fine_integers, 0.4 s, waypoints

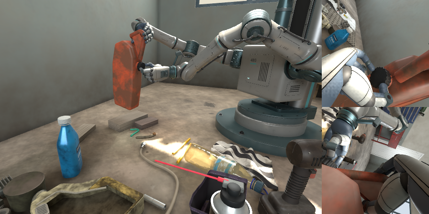R 660 -205 459, 63 66 -40, -70 71 6, 58, tips 16 11 123, 22 85 123, 4 84 124, -13 81 120, -27 83 106. L 653 -198 332, 67 -73 9, -74 -66 17, 16, tips 26 -22 107, 20 -73 105, 7 -33 70, -8 -28 64, -17 -31 57. Camera 841 661 426, -30 -90 -32, -95 31 2
65984,-20491,45889,-7344,18905,5662,5826,1580,1139,12297,2205,8523,12333,428,8406,12355,-1257,8113,12007,-2728,8284,10588,65265,-19838,33201,16549,-5595,16708,1605,2598,-2165,10730,1960,-7257,10506,683,-3282,7013,-768,-2826,6443,-1687,-3075,5670

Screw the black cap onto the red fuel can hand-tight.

65994,-20482,45948,-7398,18875,5578,4329,1407,5235,10992,2025,6883,12328,503,6870,12124,-1211,7908,12002,-2722,8270,10590,65250,-19851,33289,16532,-4572,15850,71,2051,-4753,9332,2170,-5031,9284,682,-3280,7047,-787,-2838,6288,-1607,-3082,5811
